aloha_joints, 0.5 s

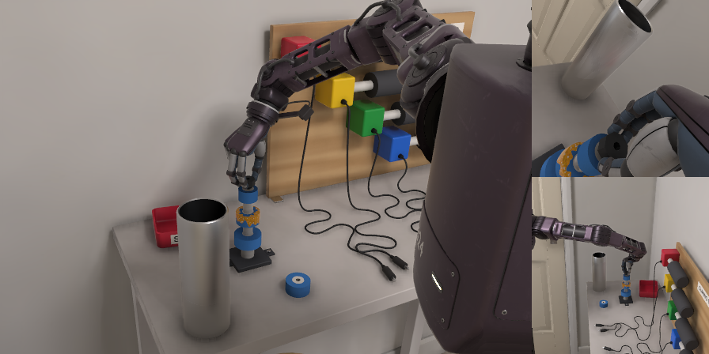R joints 38 96 -71 72 -31 60 79, 319 -522 187, 0 0 -100, 62 78 0, 21, tips 13 22 104, 20 55 105, 5 55 105, -8 35 47, -18 35 43. Torso joints 851. Base. Camera 255 379 642, 3 -89 -45, -100 -4 2
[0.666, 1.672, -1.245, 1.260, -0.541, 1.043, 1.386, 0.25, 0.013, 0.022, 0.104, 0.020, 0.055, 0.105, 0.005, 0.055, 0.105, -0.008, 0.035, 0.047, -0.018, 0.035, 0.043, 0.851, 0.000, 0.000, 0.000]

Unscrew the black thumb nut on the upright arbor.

[0.669, 1.649, -1.222, 1.221, -0.571, 1.112, 1.346, 0.43, 0.013, 0.015, 0.104, 0.021, 0.062, 0.105, 0.005, 0.062, 0.105, -0.008, 0.035, 0.050, -0.018, 0.033, 0.045, 0.851, 0.000, 0.000, 0.000]
